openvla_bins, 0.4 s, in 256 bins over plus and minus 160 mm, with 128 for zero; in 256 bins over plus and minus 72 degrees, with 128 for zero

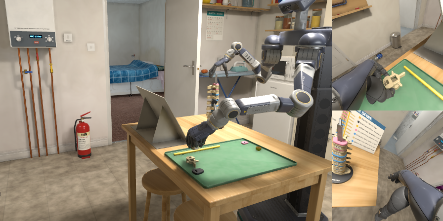R 377 -243 1938, -1 97 25, -100 0 -5, 96, tips 15 -12 123, 21 106 124, 4 106 125, -13 107 122, -28 104 102. L 128 153 1204, -5 79 61, 99 -5 15, 19, tips 15 -22 124, 15 -70 125, 6 -44 66, -10 -40 59, -21 -40 54. Base. Camera 1275, 1 -97 -25

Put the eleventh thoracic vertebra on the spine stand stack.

128 128 128 128 128 128 255 128 128 128 128 128 128 128 128 128 128 128 128 128 128 128 169 123 146 125 170 140 13 128 128 128 128 128 128 128 128 127 128 127 127 128 127 127 128 128 128
